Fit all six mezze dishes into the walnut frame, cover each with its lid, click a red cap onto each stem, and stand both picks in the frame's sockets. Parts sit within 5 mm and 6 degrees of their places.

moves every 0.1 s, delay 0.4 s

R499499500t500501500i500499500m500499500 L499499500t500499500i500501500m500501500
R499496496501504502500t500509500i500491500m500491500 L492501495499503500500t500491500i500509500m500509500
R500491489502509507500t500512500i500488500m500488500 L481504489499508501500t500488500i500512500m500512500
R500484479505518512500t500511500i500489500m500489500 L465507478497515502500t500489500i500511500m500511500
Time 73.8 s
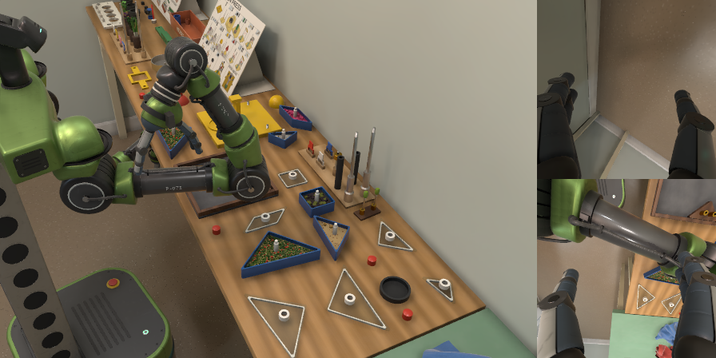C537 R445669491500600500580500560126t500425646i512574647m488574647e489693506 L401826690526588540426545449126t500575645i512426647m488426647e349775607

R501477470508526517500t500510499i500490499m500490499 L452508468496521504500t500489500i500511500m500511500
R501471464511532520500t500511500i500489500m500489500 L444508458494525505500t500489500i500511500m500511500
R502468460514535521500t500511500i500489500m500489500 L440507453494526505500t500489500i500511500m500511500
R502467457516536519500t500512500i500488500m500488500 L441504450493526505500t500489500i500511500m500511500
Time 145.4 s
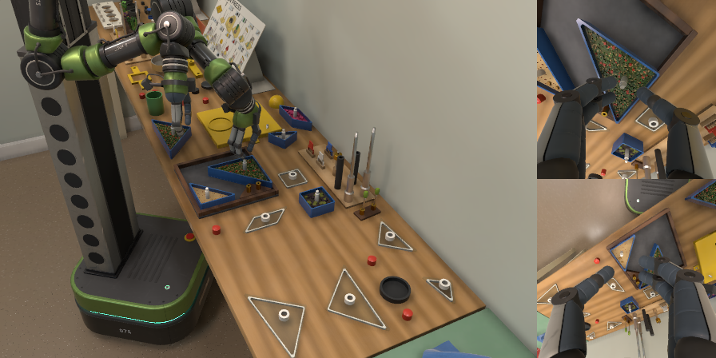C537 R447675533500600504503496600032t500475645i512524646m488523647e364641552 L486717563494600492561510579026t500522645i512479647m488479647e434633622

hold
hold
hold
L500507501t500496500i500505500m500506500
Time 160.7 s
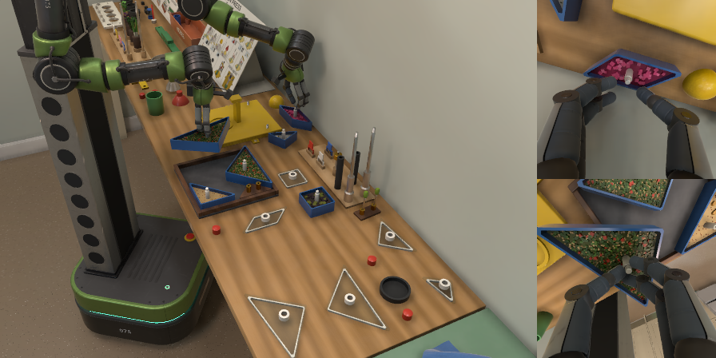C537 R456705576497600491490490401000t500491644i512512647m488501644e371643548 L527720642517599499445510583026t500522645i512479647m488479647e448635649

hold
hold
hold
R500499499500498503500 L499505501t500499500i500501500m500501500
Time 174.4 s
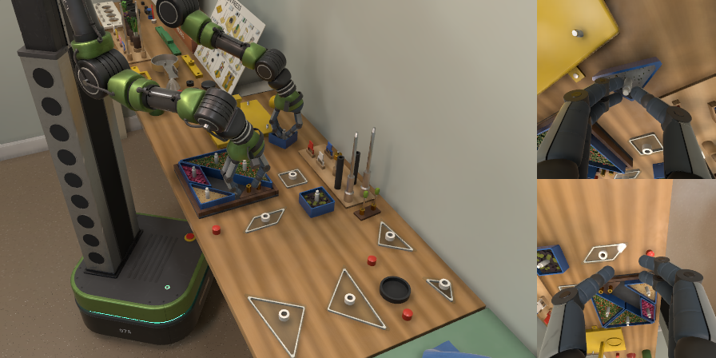C537 R488697501497600498408496460032t500475646i512524647m488524646e401643542 L515727605490599503597511477008t500514646i512488647m488488647e432640647

Lt500487494i500513495m500507495
Lt500488495m500505497
L499497500i500514494
L499495500t500491496
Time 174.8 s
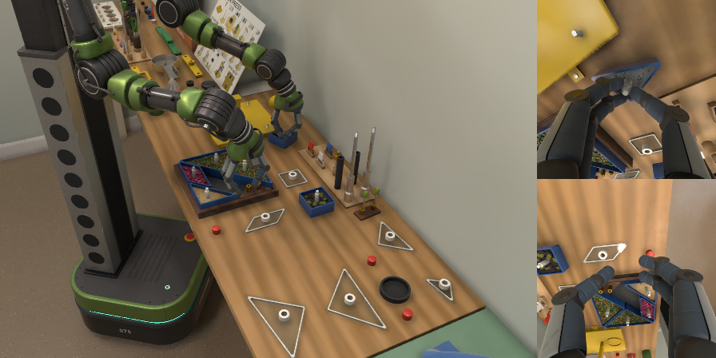C537 R488697501497600498408496460032t500475646i512524647m488524646e401643542 L515727605490599503597511477003t500512645i512489647m488495647e432640647

L499491500
L500482501
L499471501
L498455503500498499500
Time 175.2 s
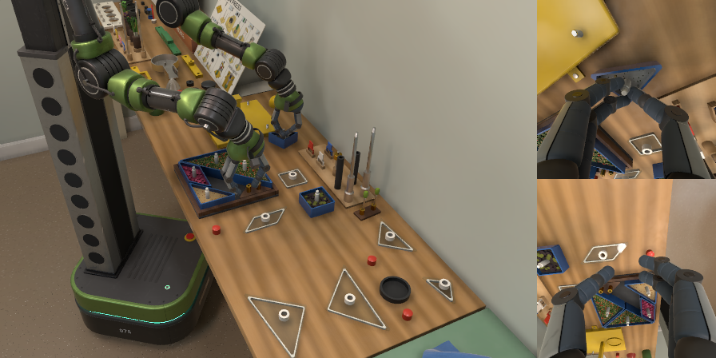C537 R488697501497600498408496460032t500475646i512524647m488524646e401643542 L515726605490599503597511477000t500509644i512489647m488499643e432640647

L495445505500494499500
L489446510500486499500
L482455515500478499500
L477467519500472499500
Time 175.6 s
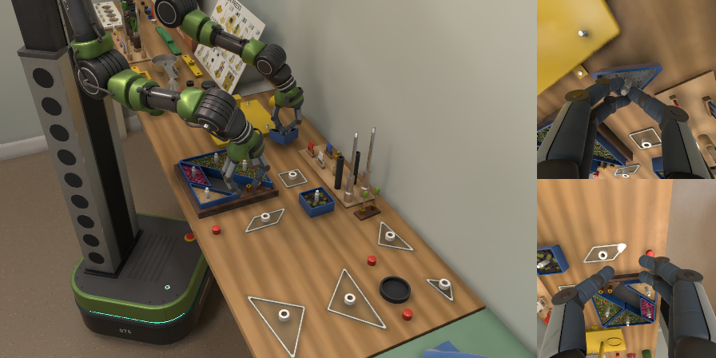C537 R488697501497600498408496460032t500475646i512524647m488524646e401643542 L515720605490599502597510477000t500509644i512489647m488499643e429641648

L476475520500469499500
L475480521501468499500
L475481521501468499500
L475482521501468498500
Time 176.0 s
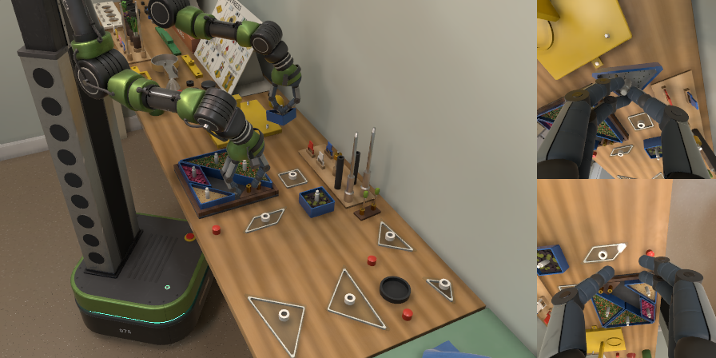C537 R488697501497600498408496460032t500475646i512524647m488524646e401643542 L512703609491600500599509495000t500509644i512489647m488499643e422643652

L476482521501468498500
L476483520502469499500
L478483519502471499500
L481487516502476500500
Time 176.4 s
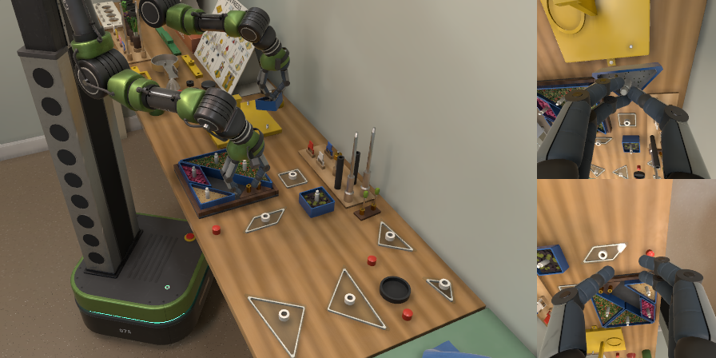C537 R488697501497600498408496460032t500475646i512524647m488524646e401643542 L503695615494600498595507532000t500509644i512489647m488499643e415644656

L486490512501482500500
L492494507501490500500
hold
L498499501
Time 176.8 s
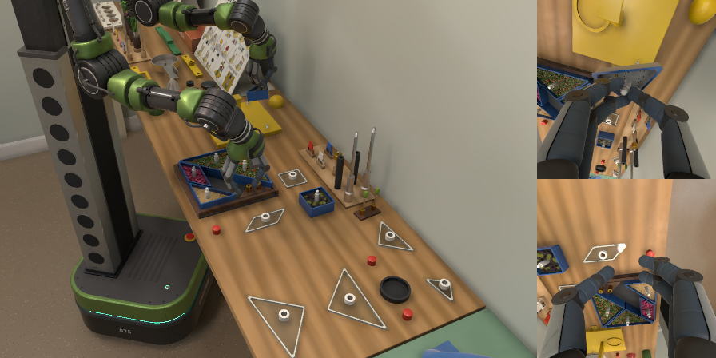C537 R488697501497600498408496460032t500475646i512524647m488524646e401643542 L496690621497600497580505560000t500509644i512489647m488499643e411644658

hold
hold
hold
hold
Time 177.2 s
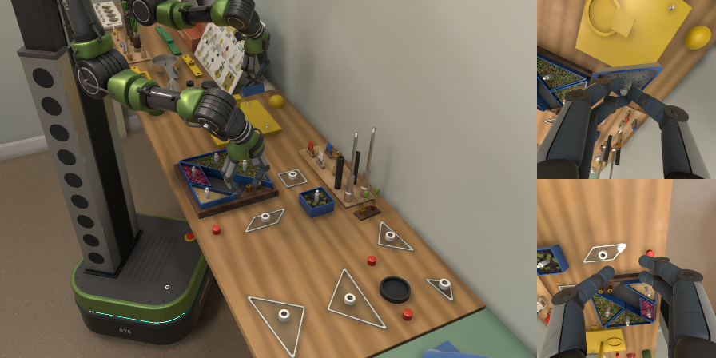C537 R488697501497600498408496460032t500475646i512524647m488524646e401643542 L493687624498600498569503572000t500509644i512489647m488499643e410644659

B500497502
Lt500492497i500515494 B500492506
B500485512
B499479517
B499473522
B499468526
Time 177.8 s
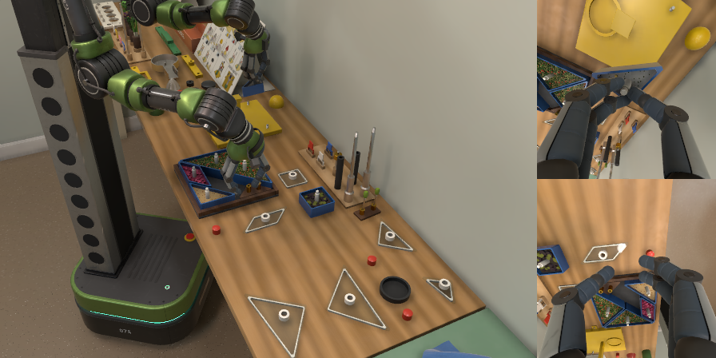C537 R488697501497600498408496460032t500475646i512524647m488524646e401643541 L493688624497600498569503572000t500509644i512489647m488499643e409644658

B500463530
B500458534
B500453538
B500448542
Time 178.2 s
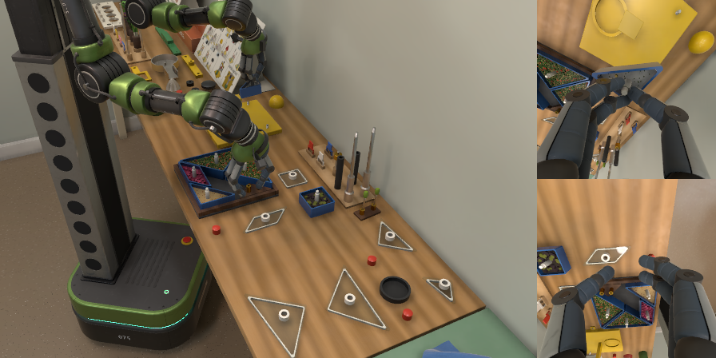C537 R492697498497600498411496455032t500475646i512524647m488524646e403643532 L490688621498600497565504576000t500510645i512489647m488499643e404644649

B500444545
B500441548
B500438550
B501436552
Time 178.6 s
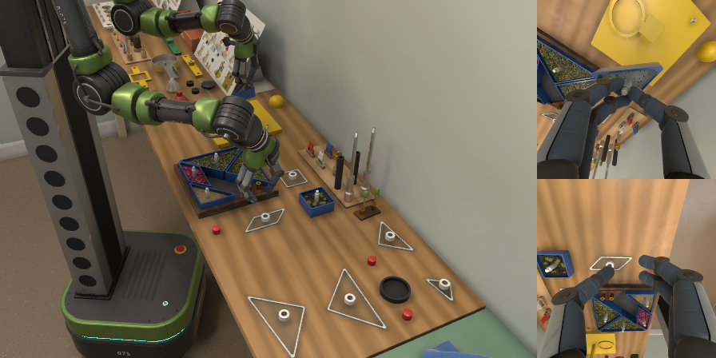C537 R498697493497600498415496447032t500475646i512524647m488524646e406643520 L485688616498600497558504582000t500510645i512489647m488499643e398644637

B501434554
B501432555
B501431556
B501430557
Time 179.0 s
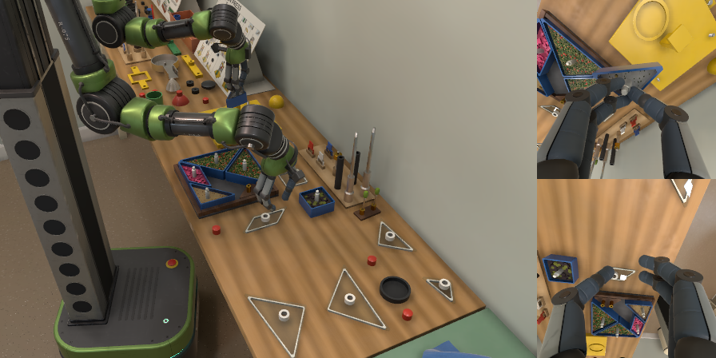C537 R509697486497600497423496436032t500475646i512524647m488524646e414643501 L479688606498600497546503589000t500510645i512489647m488499643e390644615

B501431557
B501431556
B501433554
Li500516493 B501434553
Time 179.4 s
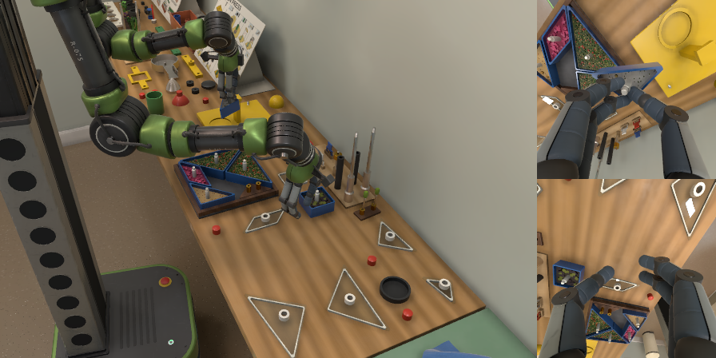C537 R523697480498600497435496425032t500475646i512524647m488524646e427642480 L474688594499600497531503595000t500510645i512489647m488499643e384644589

B501437551
B500440549
B500443546
B500447544
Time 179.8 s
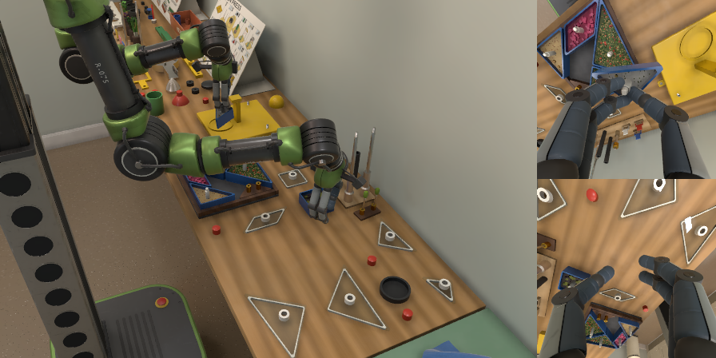C537 R539697477498600497450496414032t500475646i512524647m488524646e447642456 L470688579499600497513503599000t500510645i512489647m488499643e383644555

B500451540
B500455536
B500460532
B500466528
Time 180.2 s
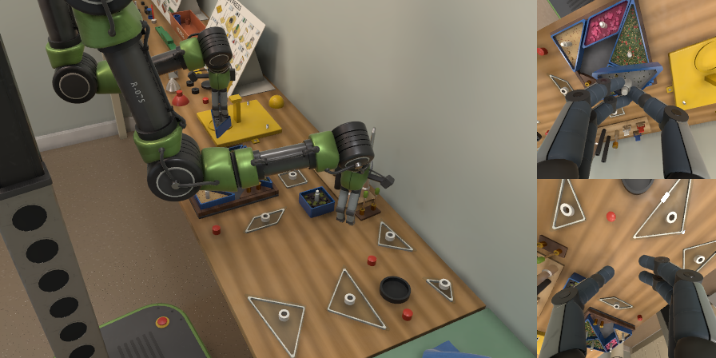C537 R551697476499600497461496408032t500475646i512524647m488524646e459642446 L469688569500600497500503600000t500510645i512489647m488499643e385644537

B499471524
B499476519
B499483514
B500489509
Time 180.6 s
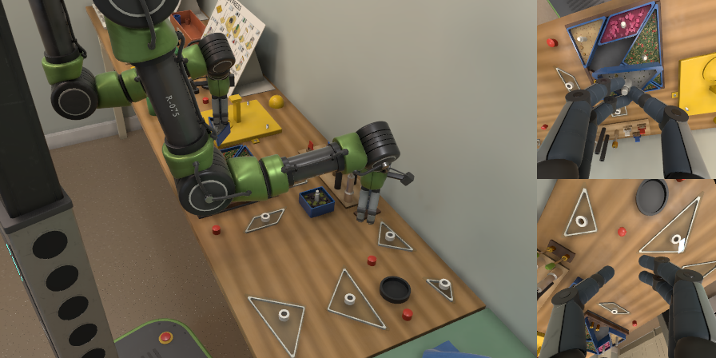C537 R561697477499600496471496404032t500475646i512524647m488524646e473643437 L469688560500600497489503599000t500510645i512489647m488499643e390644519

hold
hold
hold
hold
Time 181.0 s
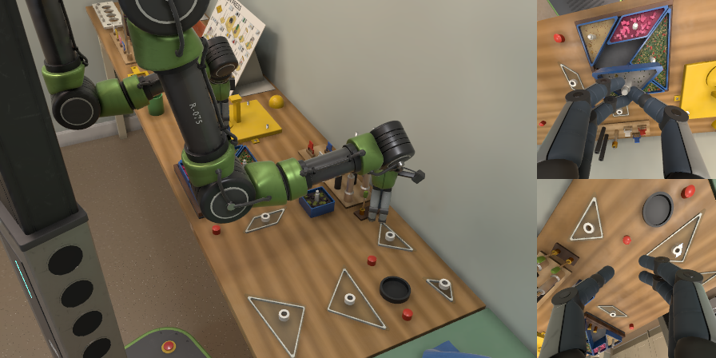C537 R566697477499600496477496403032t500475646i512524647m488524646e481643432 L470687555500600497483503599000t500510645i512489647m488499643e393644509

hold
hold
R499501499 L499501499
R499507500e501507500 L499507500e501507500
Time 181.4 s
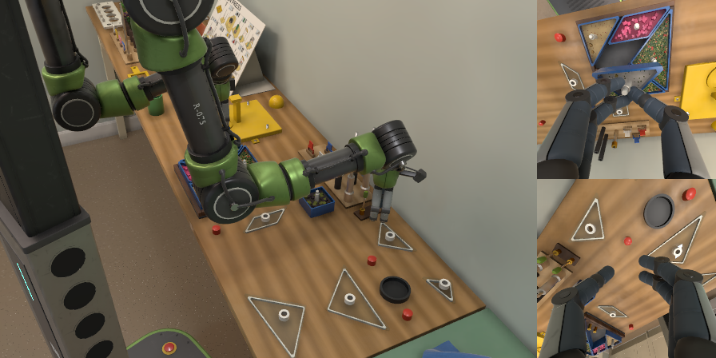C537 R566697478499600496478496403032t500475646i512524647m488524646e482643432 L470688555500600497483503598000t500510645i512489647m488499643e393644509

R499515500e501516500 L499515500e501516500
R499524500e501524500 L499524500e501524500
R499528500e501527500 L499529500e500527500
R499530500e501527500 L499530500e500527500
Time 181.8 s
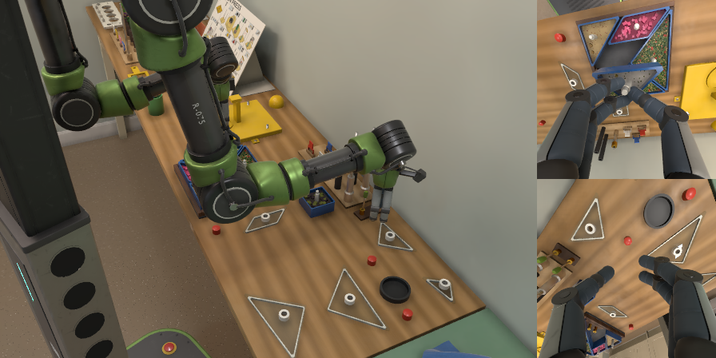C537 R566698478499600496478496403032t500475646i512524647m488524646e482643432 L470688555500600497483503598000t500510645i512489647m488499643e393644509

R499526500e501526500 L499526499e500527500
R499518499e501524500 L499518499e501524500
hold
hold
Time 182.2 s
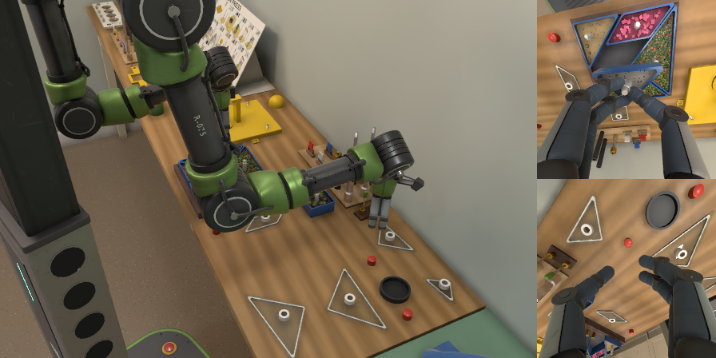C537 R566706478499600496478496403032t500475646i512524647m488524646e482651432 L470696555500600497483503598000t500510645i512489647m488499643e393653509

R499500500
hold
R499500500
L499500500
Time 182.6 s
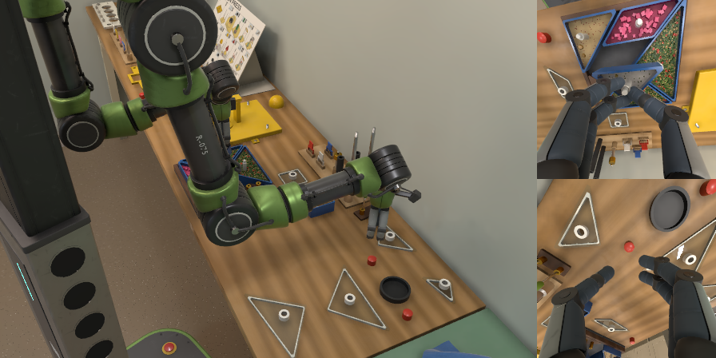C537 R566712478499600496478496403032t500475646i512524647m488524646e482657432 L470702555500600497483503598000t500510645i512489647m488499643e393659509

L497501499499500500500
L492504497496499501500
L487509494492499502500
L485517493491498503500
L487523494492498503500
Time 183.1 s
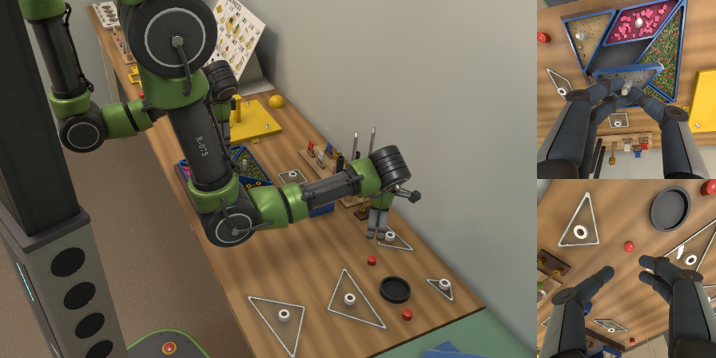C537 R566712478499600496478496403032t500475646i512524647m488524646e482657432 L470703555500600496483504598000t500510645i512489647m488499643e393659509

L491524496495499502500
L496519498
L498511499
hold
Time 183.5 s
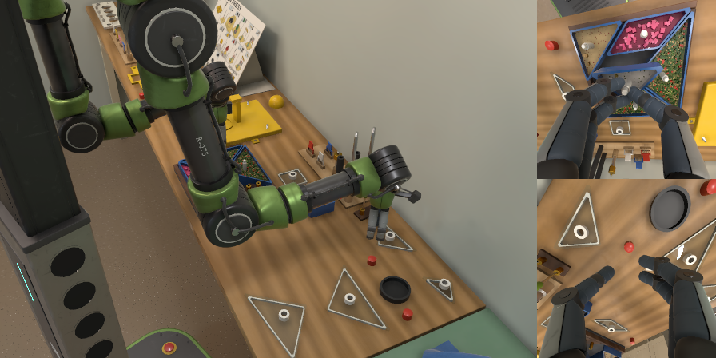C537 R566712478500600496478496403032t500475646i512524647m488524646e482657432 L466708553497599487481512597000t500510645i512489647m488499643e392659508

L499501500
Lt500492497i500517492
hold
hold
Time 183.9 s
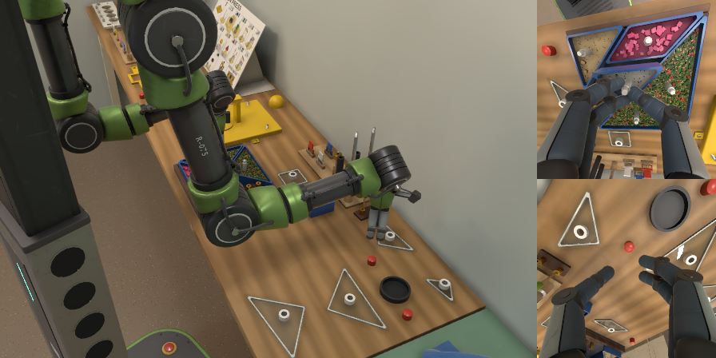C537 R566712478499600496478496403032t500475646i512524647m488524646e482657432 L465713552497599485480514597000t500510645i512489647m488499643e391659508

L499501500500500499500
L499503499500500498500
L499506499
L499509499
